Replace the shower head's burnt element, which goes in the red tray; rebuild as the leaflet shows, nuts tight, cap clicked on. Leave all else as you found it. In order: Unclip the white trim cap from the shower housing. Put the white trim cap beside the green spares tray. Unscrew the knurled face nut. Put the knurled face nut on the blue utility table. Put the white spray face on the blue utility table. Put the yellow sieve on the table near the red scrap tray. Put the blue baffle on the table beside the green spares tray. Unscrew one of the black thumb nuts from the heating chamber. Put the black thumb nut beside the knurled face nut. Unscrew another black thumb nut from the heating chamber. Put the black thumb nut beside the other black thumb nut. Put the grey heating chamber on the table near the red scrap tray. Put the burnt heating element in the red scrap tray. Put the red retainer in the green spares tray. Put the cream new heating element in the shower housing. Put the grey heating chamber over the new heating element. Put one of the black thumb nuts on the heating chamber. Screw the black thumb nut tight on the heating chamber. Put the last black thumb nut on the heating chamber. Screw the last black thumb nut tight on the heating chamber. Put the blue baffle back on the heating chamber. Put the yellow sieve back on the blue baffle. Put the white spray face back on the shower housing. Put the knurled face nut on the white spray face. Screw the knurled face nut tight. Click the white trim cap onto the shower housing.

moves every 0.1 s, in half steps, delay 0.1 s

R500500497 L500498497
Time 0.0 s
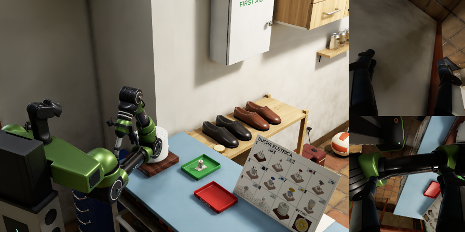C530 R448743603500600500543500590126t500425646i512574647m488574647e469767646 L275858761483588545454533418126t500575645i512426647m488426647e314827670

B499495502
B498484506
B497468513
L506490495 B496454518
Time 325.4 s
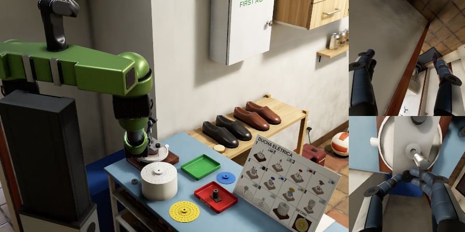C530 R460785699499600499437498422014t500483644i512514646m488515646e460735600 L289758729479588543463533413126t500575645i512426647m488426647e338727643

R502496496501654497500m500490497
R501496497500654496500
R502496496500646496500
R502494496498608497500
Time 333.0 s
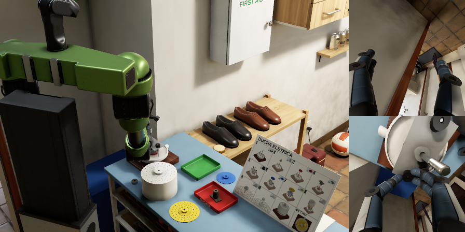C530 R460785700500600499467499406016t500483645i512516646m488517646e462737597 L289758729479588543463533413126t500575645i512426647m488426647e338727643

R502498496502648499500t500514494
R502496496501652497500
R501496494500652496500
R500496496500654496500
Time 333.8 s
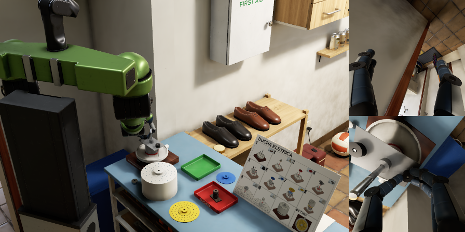C530 R460785699500600500404500527014t500484644i512514646m488515645e456719618 L289758729479588543463533413126t500575645i512426647m488426647e338727643

R502496499498406501500t500497500i500504500m500503500
R502496499500370500500t500497500i500504500m500504500
R502498496500356500500
R502498496502350499500
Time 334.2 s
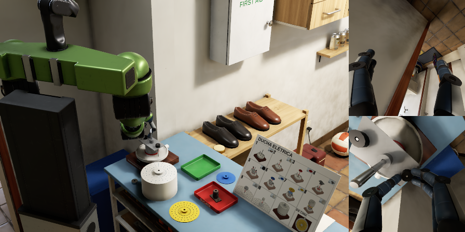C530 R460785700499600499400499494021t500480645i512518646m488518646e456724613 L289758729479588543463533413126t500575645i512426647m488426647e338727643

R502498496502348499500t500499500i500502500m500502500
R503498498503348501500t500498500i500503500
R502496499503354501500t500502501i500497501m500498501
R503496501504384500500t500503501m500497501
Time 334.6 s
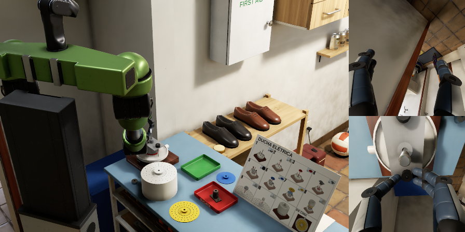C530 R460785699500600498436498423025t500478645i512520646m488521646e459735601 L289758729479588543463533413126t500575645i512426647m488426647e338727643

R503496501504424500500
R502498499503478501500t500504500i500496500m500496500
R503498498503526501500t500505499i500496499m500497499
R502500496501576502500t500509496i500492497m500493497
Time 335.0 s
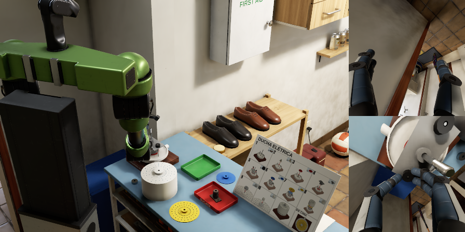C530 R460785700501600499480499402019t500481646i512517647m488518647e462738596 L289758729479588543463533413126t500575645i512426647m488426647e338727643

R502500496500614500500t500513494i500489496m500489496
R502498496500638500500
R502498496501648497500t500513494i500490496m500490497
R502496496501652497500
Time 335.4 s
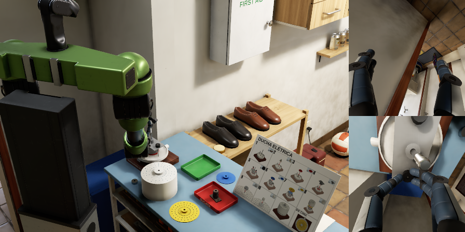C530 R460785699499600499437498423014t500484644i512514646m488515646e460735600 L289758729479588543463533413126t500575645i512426647m488426647e338727643

R501496494501652497500t500513495
R500496496501654497500
R501496494500646496500
R502494496498608497500
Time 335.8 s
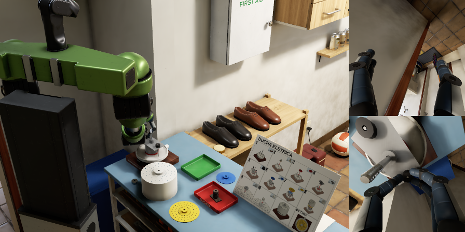C530 R460785699498600500400498493014t500484644i512514646m488515646e456725612 L289758729479588543463533413126t500575645i512426647m488426647e338727643

R502494496498564497500
hold
hold
hold
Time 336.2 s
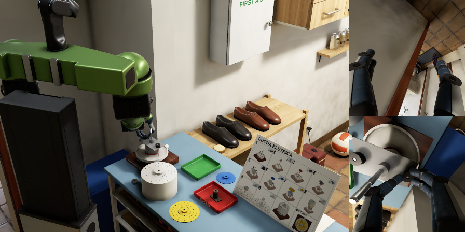C530 R460785699500600500408500538014t500484644i512514646m488515646e456716621 L289758729479588543463533413126t500575645i512426647m488426647e338727643

hold
R501496497500488500500t500510496i500493497m500493497
R502496499500472500500t500503499i500497499m500498499
R502496499500432500500t500499500i500501500m500501500
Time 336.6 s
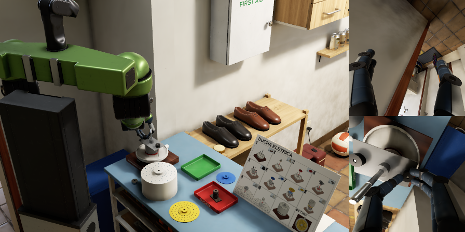C530 R460785699500600499408500539014t500484644i512514646m488515646e456715621 L289758729479588543463533413126t500575645i512426647m488426647e338727643

R502496499501396502500t500498500i500502500m500502500
R502498499501368502500t500497500i500503500m500504500
R501498497500354500500t500497500i500503500m500504500
R502498496502350499500
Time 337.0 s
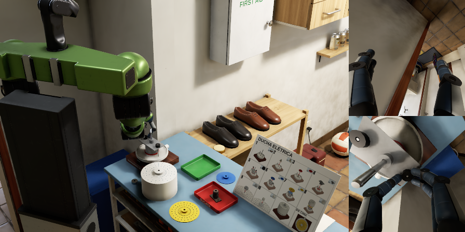C530 R460785700499600499400499494020t500481645i512517646m488517646e456724613 L289758729479588543463533413126t500575645i512426647m488426647e338727643

R502498496502348499500
R502498496503348501500t500499500i500503500m500502500
R502498499504354500500t500502501i500497501m500498501
R503498501504384500500t500503501i500496501m500497501
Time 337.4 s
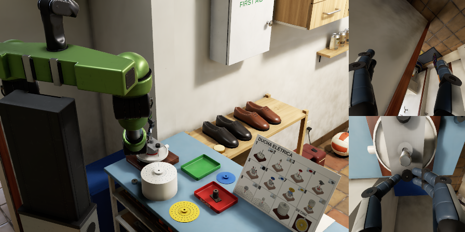C530 R460785699499600498436498423024t500479645i512520646m488520646e459734601 L289758729479588543463533413126t500575645i512426647m488426647e338727643

R503498501504424500500i500495500
R502498499503478501500t500501500i500498499m500499500
R502498496503526501500t500505498i500495498m500496499
R502498496501576502500t500510496i500491497m500492497
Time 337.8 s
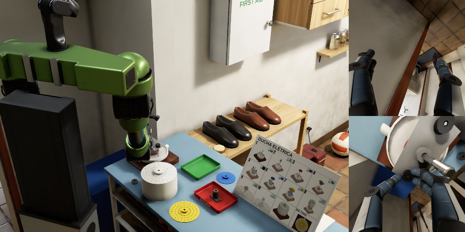C530 R460785700501600499480499402019t500481646i512517647m488518647e462738597 L289758729479588543463533413126t500575645i512426647m488426647e338727643

R502498496500614500500t500515494i500487496m500488496
R502498496500638500500i500490497
R502498496501648497500t500514494i500489496
R502496496501652497500i500490496
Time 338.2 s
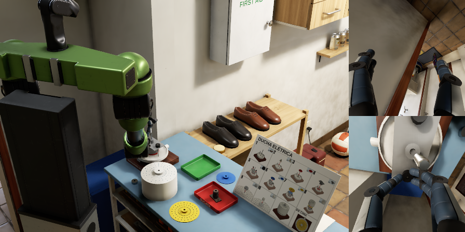C530 R460785699499600499437498423014t500483644i512514646m488515646e460735600 L289758729479588543463533413126t500575645i512426647m488426647e338727643

R502496496501652497500
R502496496501654497500
R502496496500644496500t500510496i500492497m500493497
Rt500504499i500497499m500498499
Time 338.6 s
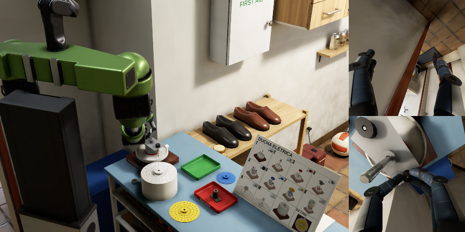C530 R460785699498600500400498493013t500484644i512514646m488515646e456725612 L289758729479588543463533413126t500575645i512426647m488426647e338727643

R502496496498536497500t500499500i500501500m500501500
R502496499499462498500t500498500i500502500m500502500
R502496499498406501500t500497500i500503500m500503500
R502496499500370500500t500497500i500504500m500504500
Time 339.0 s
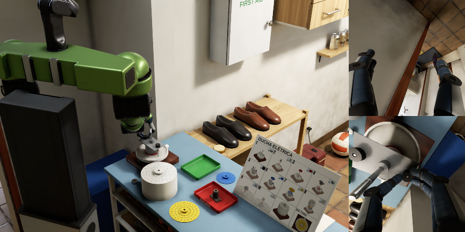C530 R460785699500600500404500526017t500482645i512515646m488516646e456718618 L289758729479588543463533413126t500575645i512426647m488426647e338727643

R502498496500354500500t500497500m500504500
R502498496502350499500
R502498496502348499500t500499500i500503500m500502500
R503498498503348501500t500499500i500503500m500502500
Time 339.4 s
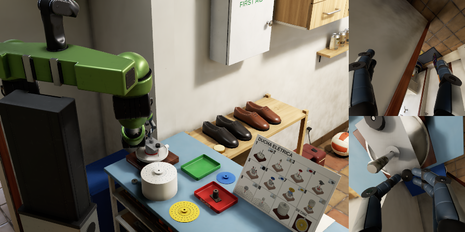C530 R460785699499600499410499456024t500478645i512519646m488520646e457730606 L289758729479588543463533413126t500575645i512426647m488426647e338727643

R502498499503354501500t500503501i500496501m500497501
R502496499504384500500i500496501
R502496499504424500500i500495500
R502498499503478501500t500502500i500498499m500499500
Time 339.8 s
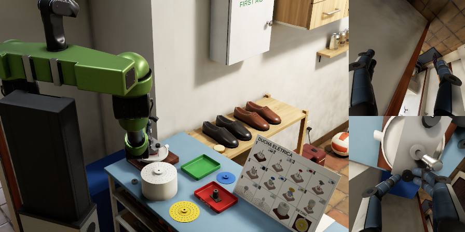C530 R460785699500600498467498405022t500479645i512518647m488519647e462737598 L289758729479588543463533413126t500575645i512426647m488426647e338727643

R503498498501526502500t500505498i500495498m500496498
R502500496501576502500t500510496i500491497m500492497
R502498496500614500500t500515494i500487496m500488496
R502498496502638499500t500515494i500488496
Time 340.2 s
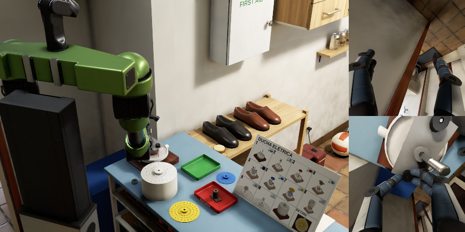C530 R460785699500600499467499406016t500483645i512515646m488516646e462737597 L289758729479588543463533413126t500575645i512426647m488426647e338727643

R502496496501648497500
R502496496501652497500i500490496
R502496496501652497500
R502496496501654497500
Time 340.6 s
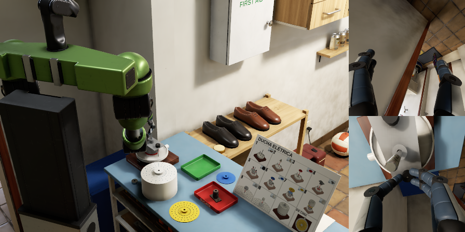C530 R460785699499600499411498454014t500484644i512514646m488515646e458731605 L289758729479588543463533413126t500575645i512426647m488426647e338727643

R502496496500646496500
R502496496498608497500
R502496496498564497500
hold
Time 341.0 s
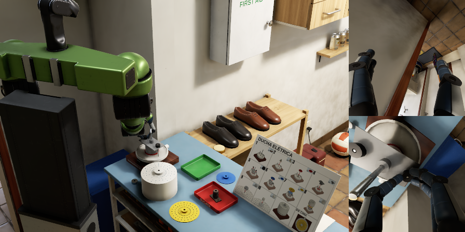C530 R460785699499600500404499528014t500483644i512514646m488515646e456718618 L289758729479588543463533413126t500575645i512426647m488426647e338727643

hold
hold
hold
R503496498500488500500t500510496i500492497m500493498
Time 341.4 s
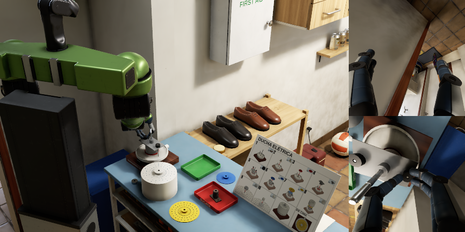C530 R460785699500600500408501539014t500484644i512514646m488515646e456715621 L289758729479588543463533413126t500575645i512426647m488426647e338727643

R502496499500470500500t500503499i500497499m500498499
R502496499500432500500t500499500i500501500m500501500
R502498499501396502500t500498500i500502500m500502500
R502498499501368502500t500497500i500503500m500504500
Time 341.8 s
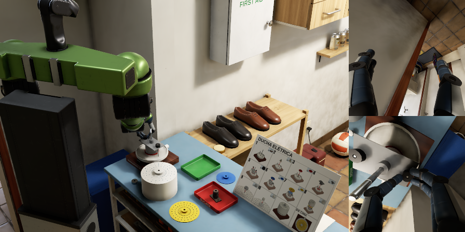C530 R460785699500600500404500527016t500482645i512515646m488515646e456718619 L289758729479588543463533413126t500575645i512426647m488426647e338727643

R502498496500354500500t500497500i500503500m500505500
R502498496502350499500
R502496496502348499500t500499500m500502500
R503498498502348499500t500499500i500503500m500502500
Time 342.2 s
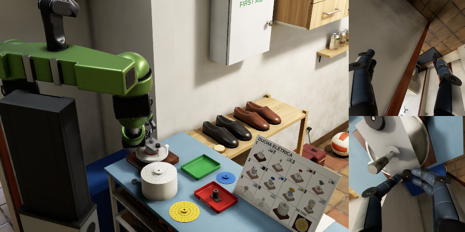C530 R460785699499600499410498456023t500479645i512519646m488519646e457730606 L289758729479588543463533413126t500575645i512426647m488426647e338727643

R502496499504354500500t500503501i500496500m500498501
R503498501504384500500m500497501
R503496501506424501500t500504500
R502498499503478501500t500501500i500499500m500499500
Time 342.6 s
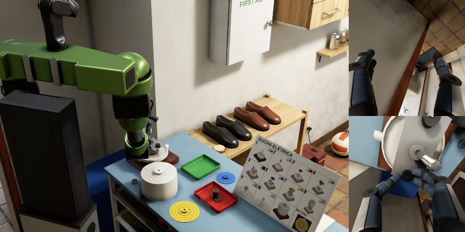C530 R460785699500600498467499405021t500480645i512517647m488519647e462737597 L289758729479588543463533413126t500575645i512426647m488426647e338727643

R502498499501526502500t500505498i500497499m500497499
R502500496500576500500t500508497i500493498m500493498
R502500496500614500500t500511496i500491497m500491497
R502498496502638499500t500511496
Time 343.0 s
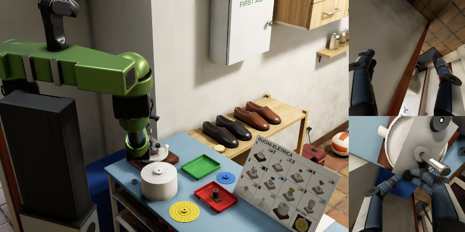C530 R460785700500600499467499406016t500483645i512515646m488517646e462737597 L289758729479588543463533413126t500575645i512426647m488426647e338727643

R502498496501648497500t500512496i500491497m500492497
R502496496501652497500t500513494i500490496m500491496
R501496494501652497500t500514494
R500496496501654497500
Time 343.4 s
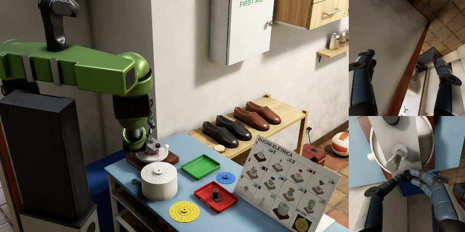C530 R460785699499600499411499454014t500484644i512514646m488515646e458731605 L289758729479588543463533413126t500575645i512426647m488426647e338727643

R501496494500644496500t500510496i500492497m500493498
Rt500503499i500497499m500498499
R502496496498536497500t500499500i500501500m500501500
R502496499499462498500t500498500i500502500m500502500
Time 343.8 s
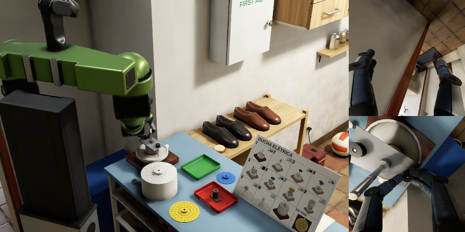C530 R460785699500600500404500527014t500484644i512514646m488515646e456719618 L289758729479588543463533413126t500575645i512426647m488426647e338727643

R502496499498406501500t500497500i500504500m500503500
R502496499501370502500t500497500i500504500m500504500
R503496498500356500500
R502498496502350499500
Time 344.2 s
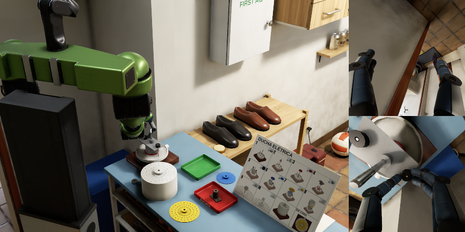C530 R460785700499600499400499494021t500480645i512518646m488518646e456724613 L289758729479588543463533413126t500575645i512426647m488426647e338727643

R502498496502348499500i500503500
R502498496502348499500t500499500m500502500
R502498499503354501500t500502501i500497501m500498501
R503496501504384500500t500503501m500497501
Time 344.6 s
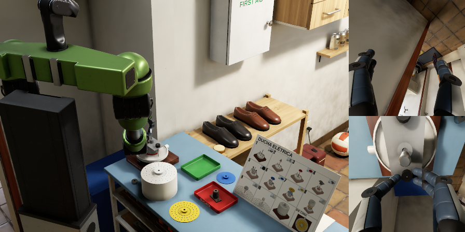C530 R460785699500600498436498423025t500479645i512520646m488520646e459735601 L289758729479588543463533413126t500575645i512426647m488426647e338727643

R503496501506424501500
R502498499503478501500t500504500i500496500m500495500
R503498498503526501500t500504499i500496499m500497499
R502500496500576500500t500509497i500492497m500493498
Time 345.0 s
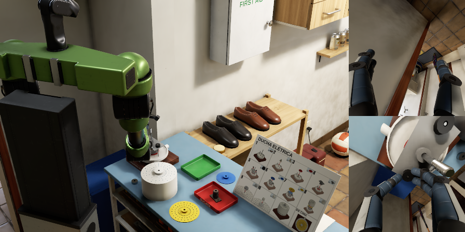C530 R460785700500600499480500402019t500482646i512517647m488518647e462738596 L289758729479588543463533413126t500575645i512426647m488426647e338727643

R502500496500614500500t500513494i500489495m500490496
R502498496500638500500t500512495i500491497
R502498496502648499500t500513494i500490496m500491496
R502496496501652497500t500514494
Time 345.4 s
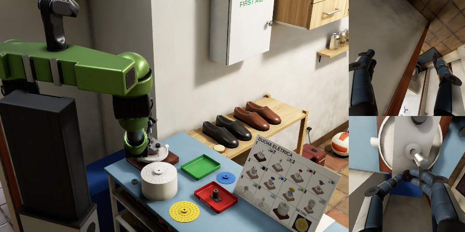C530 R460785699499600499437498423014t500484645i512514646m488515646e460735600 L289758729479588543463533413126t500575645i512426647m488426647e338727643

R501496494501654497500i500490496m500491496
R500496496500654496500
R501496494500646496500
R502494496498608497500
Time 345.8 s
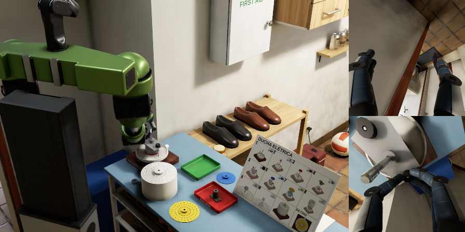C530 R460785699499600500400499493014t500484644i512514646m488515645e456725612 L289758729479588543463533413126t500575645i512426647m488426647e338727643

R502494496498564497500
hold
hold
hold
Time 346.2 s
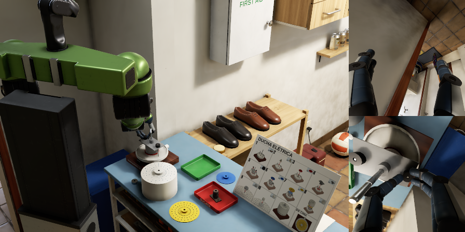C530 R460785699501600499407501538014t500484644i512514646m488515645e456716621 L289758729479588543463533413126t500575645i512426647m488426647e338727643

hold
R501496497501496502500t500510496i500492497m500493498
R502496499501484502500t500504499i500497499m500497499
R502496499501444502500t500499500i500501500m500501500
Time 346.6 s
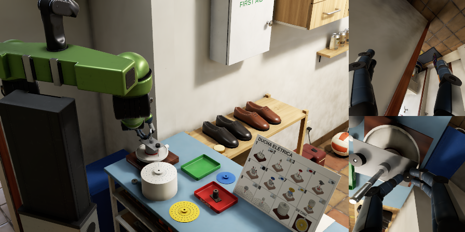C530 R460785699500600499408501539014t500484644i512514646m488515645e456715621 L289758729479588543463533413126t500575645i512426647m488426647e338727643

R500496500501404502500t500498500i500502500m500502500
R502498499500372500500t500497500i500503500m500504500
R502498499500356500500t500497500i500503500m500504500
R502498496502350499500m500502500
